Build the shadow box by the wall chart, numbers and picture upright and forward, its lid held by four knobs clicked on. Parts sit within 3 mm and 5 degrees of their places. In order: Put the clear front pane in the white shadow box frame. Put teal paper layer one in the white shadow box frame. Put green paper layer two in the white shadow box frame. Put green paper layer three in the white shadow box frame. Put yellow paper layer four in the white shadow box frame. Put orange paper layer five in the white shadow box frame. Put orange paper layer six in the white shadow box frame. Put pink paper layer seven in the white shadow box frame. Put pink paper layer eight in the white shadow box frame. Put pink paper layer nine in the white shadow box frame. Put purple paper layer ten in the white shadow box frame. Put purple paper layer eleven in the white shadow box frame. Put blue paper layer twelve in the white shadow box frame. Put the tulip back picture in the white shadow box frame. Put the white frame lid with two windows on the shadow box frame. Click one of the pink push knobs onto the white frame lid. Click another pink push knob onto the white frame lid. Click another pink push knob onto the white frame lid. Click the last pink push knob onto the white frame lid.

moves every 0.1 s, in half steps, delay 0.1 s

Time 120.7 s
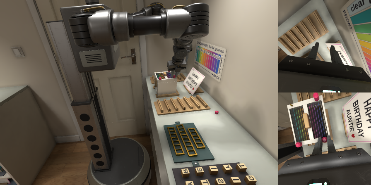C528 R550594472499589545600499503017e542508384 L583583522512599511572499431038e532491550

R500512500
R500512500
R500518500
R500520500
R503502501500500500500
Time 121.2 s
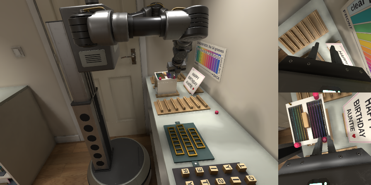C528 R550595472500589546600499503017e542510384 L582583522512599511572499431038e532491550

R500500500498500501500
hold
hold
R501500502
hold
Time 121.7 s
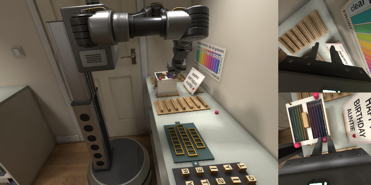C528 R550595472499589546600499503017e542509384 L583583522512599511572499431038e532491550

hold
hold
R500498500
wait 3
R500498500499500498521
R500494500
R500478500
